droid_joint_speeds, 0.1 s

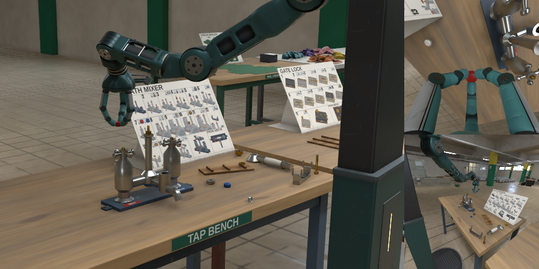R joints -19 49 56 -40 -96 -107, 630 111 1068, 0 0 -100, -47 88 0, 15, tips 0 -15 152, 13 7 151, -15 9 152. Torso joints 825. Base. Camera -634 1406 1465, 58 -78 -24, -80 -60 1

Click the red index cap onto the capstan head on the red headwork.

[0.01, 0.08, -0.21, 0.01, 0.09, 0.06, 1.00, -0.010, -0.004, -0.007, 0.000, 0.000, 0.000, 0.000, -0.010, 0.000, 0.000, -0.212, -0.004, 0.48]
